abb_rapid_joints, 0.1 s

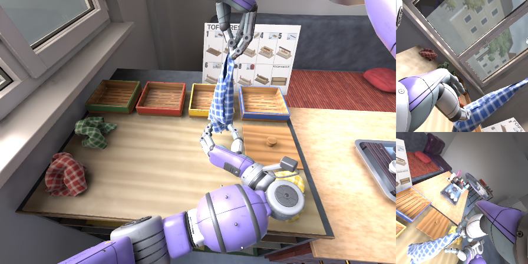R joints 148 -14 -146 39 129 -116 121, 560 -76 362, -18 -5 -98, -13 -99 7, 0, tips 13 50 123, 23 52 126, 3 51 127, -13 47 122. L joints 55 -11 -74 81 111 115 -11, 484 -62 183, 100 3 -5, 3 -100 -1, 40, tips 15 -19 124, 21 -75 125, 4 -74 125, -12 -75 122. Torso joints 404. Base. Head 0 50. Camera 172 0 540, 64 0 -77, 0 -100 0
T_ROB_R: MoveAbsJ [148.4,-13.5,-146.1,39.1,129.2,-115.7,121.1], vmax, fine, tool0;
T_ROB_R: g_MoveTo 0.0;
T_ROB_R: Set_thumb [13.0,50.0,123.0];
T_ROB_R: Set_index [22.5,51.6,126.1];
T_ROB_R: Set_middle [2.6,50.6,127.2];
T_ROB_R: Set_ring [-12.6,47.1,121.9];
T_ROB_L: MoveAbsJ [54.8,-11.1,-73.5,81.1,110.7,115.2,-10.7], vmax, fine, tool0;
T_ROB_L: g_MoveTo 40.4;
T_ROB_L: Set_thumb [14.8,-19.1,124.5];
T_ROB_L: Set_index [21.0,-74.7,125.0];
T_ROB_L: Set_middle [4.3,-74.5,125.0];
T_ROB_L: Set_ring [-12.5,-74.8,121.7];
Set_torso [404.1];
Set_base [0.0,0.0,0.0];
Set_head [0.1,50.0];

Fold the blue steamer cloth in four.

T_ROB_R: MoveAbsJ [148.3,-13.5,-146.1,39.0,129.2,-115.7,121.2], vmax, fine, tool0;
T_ROB_R: Set_thumb [21.0,86.8,99.5];
T_ROB_R: Set_index [17.6,22.9,111.2];
T_ROB_R: Set_middle [5.9,34.1,117.7];
T_ROB_L: MoveAbsJ [56.9,-11.1,-73.7,79.1,113.7,114.7,-9.2], vmax, fine, tool0;
T_ROB_L: g_MoveTo 40.8;
T_ROB_L: Set_thumb [14.7,-19.2,124.4];
T_ROB_L: Set_index [20.9,-74.8,125.1];
T_ROB_L: Set_ring [-12.5,-74.9,121.7];
Set_head [0.0,50.0];
